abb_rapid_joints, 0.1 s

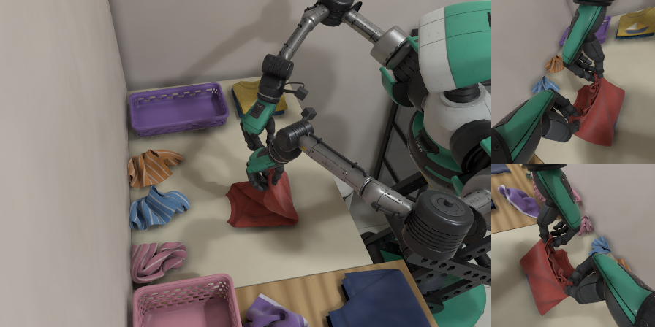R joints 139 50 -118 109 104 -56 29, 524 -118 922, -23 3 -97, 86 47 -18, 1, tips 16 36 126, 20 53 126, 4 51 126, -13 47 122, -28 49 109. L joints 122 32 -100 96 101 -61 24, 535 -3 921, -21 3 -98, -72 67 18, 0, tips 16 -40 123, 21 -56 125, 4 -55 125, -13 -51 121, -27 -53 109. Torso joints 149. Base. Camera 756 791 1772, -14 -71 -69, -98 19 0
T_ROB_R: MoveAbsJ [138.5,50.0,-117.9,108.7,104.5,-55.9,28.8], vmax, fine, tool0;
T_ROB_R: g_MoveTo 0.5;
T_ROB_R: Set_thumb [15.5,36.4,125.5];
T_ROB_R: Set_index [19.6,52.5,125.8];
T_ROB_R: Set_middle [3.9,51.4,125.9];
T_ROB_R: Set_ring [-12.8,47.0,121.9];
T_ROB_R: Set_little [-27.6,48.9,109.1];
T_ROB_L: MoveAbsJ [122.0,32.0,-99.5,96.0,100.6,-61.1,24.0], vmax, fine, tool0;
T_ROB_L: g_MoveTo 0.2;
T_ROB_L: Set_thumb [16.1,-40.4,123.1];
T_ROB_L: Set_index [21.1,-56.3,124.8];
T_ROB_L: Set_middle [4.2,-55.0,124.6];
T_ROB_L: Set_ring [-12.7,-50.9,121.1];
T_ROB_L: Set_little [-27.1,-52.9,109.3];
Set_torso [149.3];
Set_base [0.0,0.0,0.0];

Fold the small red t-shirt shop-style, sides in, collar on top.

T_ROB_R: MoveAbsJ [134.6,47.6,-117.3,102.6,107.7,-56.2,24.4], vmax, fine, tool0;
T_ROB_R: g_MoveTo 0.0;
T_ROB_R: Set_thumb [17.2,59.0,117.0];
T_ROB_R: Set_index [19.5,40.6,121.1];
T_ROB_R: Set_middle [4.5,44.7,122.7];
T_ROB_R: Set_little [-27.5,48.9,109.1];
T_ROB_L: MoveAbsJ [118.9,28.8,-99.2,89.0,103.1,-62.3,19.7], vmax, fine, tool0;
T_ROB_L: g_MoveTo 0.0;
T_ROB_L: Set_thumb [17.1,-53.4,117.9];
T_ROB_L: Set_index [20.5,-48.2,121.8];
T_ROB_L: Set_middle [4.5,-51.7,123.5];
T_ROB_L: Set_ring [-12.7,-51.5,121.1];
T_ROB_L: Set_little [-27.0,-52.9,109.3];
Set_base [0.1,0.0,0.0];
